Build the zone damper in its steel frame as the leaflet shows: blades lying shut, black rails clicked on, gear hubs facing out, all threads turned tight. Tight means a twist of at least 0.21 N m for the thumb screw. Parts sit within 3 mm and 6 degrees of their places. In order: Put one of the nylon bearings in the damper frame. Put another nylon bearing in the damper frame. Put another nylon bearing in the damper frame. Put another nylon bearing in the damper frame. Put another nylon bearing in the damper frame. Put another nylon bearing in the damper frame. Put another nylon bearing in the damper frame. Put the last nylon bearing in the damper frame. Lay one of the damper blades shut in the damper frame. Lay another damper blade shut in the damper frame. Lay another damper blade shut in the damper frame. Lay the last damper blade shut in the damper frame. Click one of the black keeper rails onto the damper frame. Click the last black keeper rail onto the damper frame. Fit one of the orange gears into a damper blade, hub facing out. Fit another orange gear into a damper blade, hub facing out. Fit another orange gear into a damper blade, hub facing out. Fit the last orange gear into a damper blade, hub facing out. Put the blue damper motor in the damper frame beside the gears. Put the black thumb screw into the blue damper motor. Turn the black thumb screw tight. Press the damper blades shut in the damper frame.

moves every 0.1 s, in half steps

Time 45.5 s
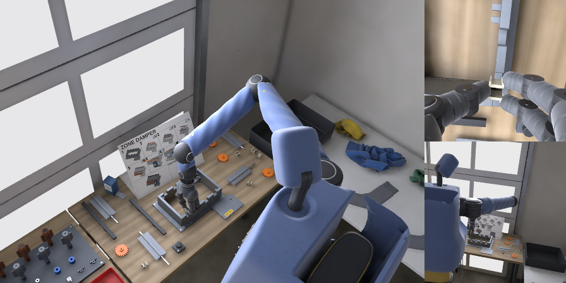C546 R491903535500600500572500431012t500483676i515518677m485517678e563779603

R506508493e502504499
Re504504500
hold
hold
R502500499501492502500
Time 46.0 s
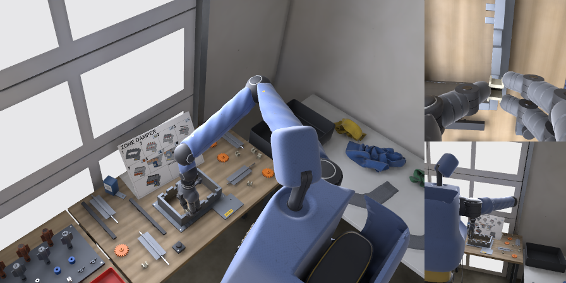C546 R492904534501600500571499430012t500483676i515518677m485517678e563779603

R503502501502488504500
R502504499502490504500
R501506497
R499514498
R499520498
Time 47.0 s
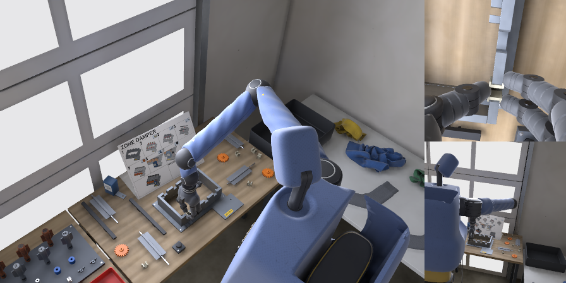C546 R492911534498600501575502434012t500483676i515518677m485517678e564784603

hold
R501496497t500509497i500494499m500493498
R501494497t500503499i500498499m500497499
R501492497t500499500i500501500m500501500
R500488496t500498500i500502500m500502500
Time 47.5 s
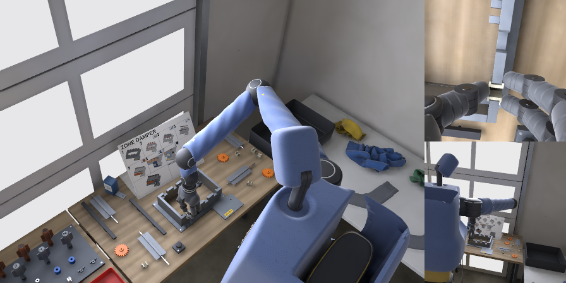C546 R492910534498600501575502434014t500482677i515519678m485518678e564784603

R493472490t500497500i500503500m500503500e494482501
R485460478500502500500t500496500i500504500m500504500e481476498
R469464457499504498500t500489500i500509500m500509500e455486488
R455478437499506498500t500491500i500507500m500508500e433496480
R442488421499506498500e403484468
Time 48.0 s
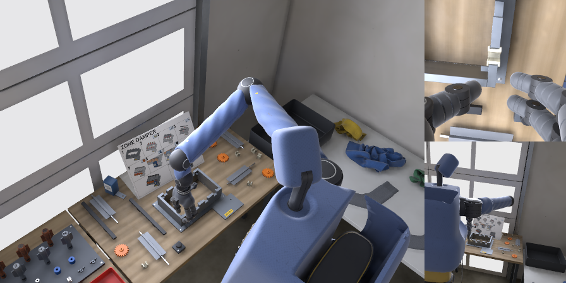C546 R485903525499600501573501432033t500471677i515527678m485527678e554780600

R438494418500508500500e392472457
R436496415500508500500m500501500e394482452
R441498415499508498500
R441504415499506498500
R439510416500506500500
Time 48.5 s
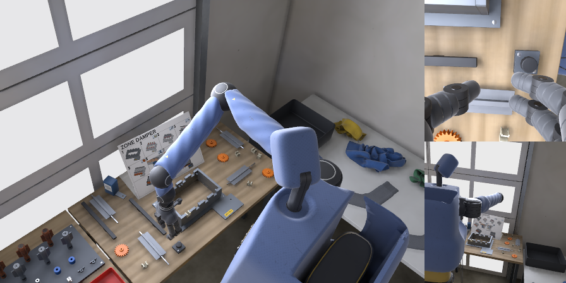C546 R469904504500600501569500427035t500470677i515528678m485528678e526778587

R442518417500508500500
R441522415498508501500e423526439
R440522418498508501500e430526440
R443522419500506500500
R449526427500506500500
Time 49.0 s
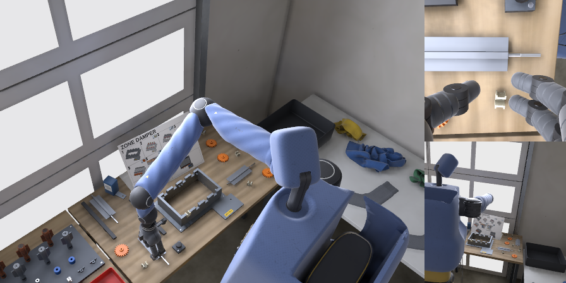C546 R453910483501600500564499423035t500470677i515528678m485528678e506785570

R456528439501506502500
R470528459
R485524476
R495512489
hold
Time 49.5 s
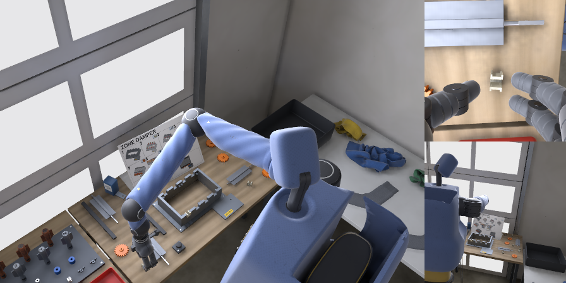C546 R448916475501600500562500421035t500470677i515528678m485528678e498792561

R501498497
hold
R501500497t500505500i500496500m500495500
R500516496500502500500t500506500i500495500
R499532494t500506500m500494500
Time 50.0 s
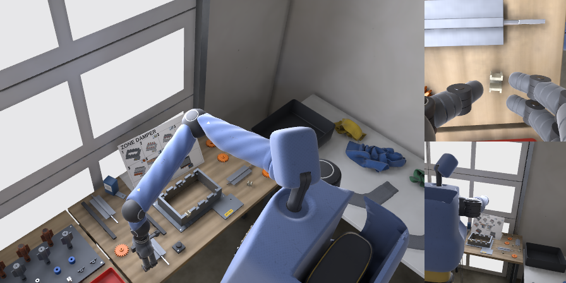C546 R448917475501600500562500421029t500474677i515525678m485525678e498793561

R500536496t500506500i500495500m500494500
R498530496t500506500i500495500m500494500
R499518498500502500500t500506500i500495500m500494500
Rt500506500i500495500m500494500
R503498497500500500500t500501500i500495500m500499500
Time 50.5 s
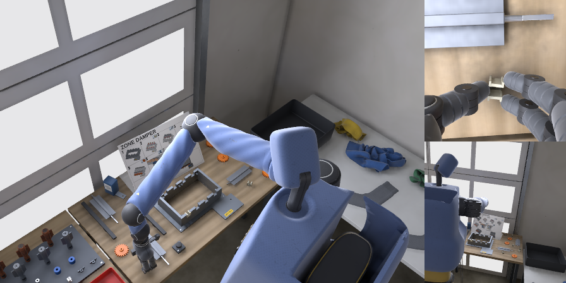C546 R447924475501600500560499420014t500482677i515519678m485518679e498797560

Rt500503498i500498499m500497498
R501498497t500508496i500496498m500494497
R503494501t500513495i500494497m500491497
R512470512i500493497m500491497e508472518
R524446528500498500500e524458537
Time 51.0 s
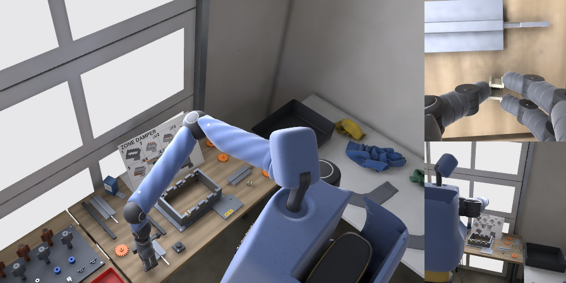C546 R449921477501600500561499421012t500483676i515518677m485517678e499795561

R539440550500496500500m500490497e544454557
R553450566500496500500i500492498e559462565
R560456572500496500500e567460568
R560456573
R559456574501496497500
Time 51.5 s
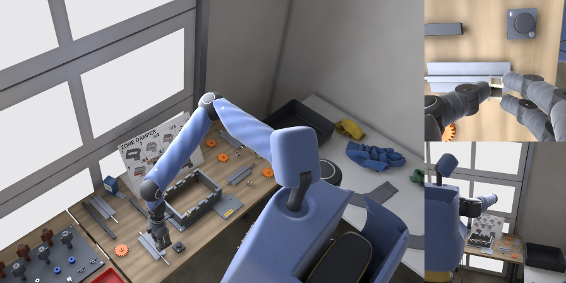C546 R463908495500600500564500423012t500483676i515518678m485517678e514784578

R559458574501496497500
R560462573499494498500
R562468577
R566478580501496497500e593472554
R566488580502496499500e595476549
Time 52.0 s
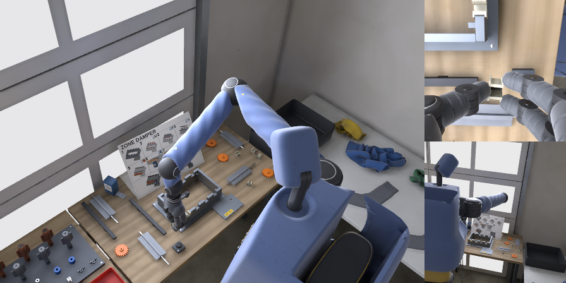C546 R478901513501600499566499425012t500483676i515518678m485517678e537776593

R566494580502494499500e604484549
R566498580e610488546
R566498580499496498500
R564498581502496499500
R558502572502496499500
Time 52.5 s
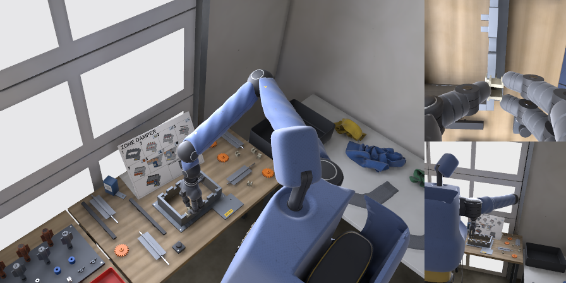C546 R496900537500600500570500428012t500483676i515518678m485517678e564772604

R550508561502496499500
R533514538e554500512
R517516518e529506506
R504510505e512506503
hold
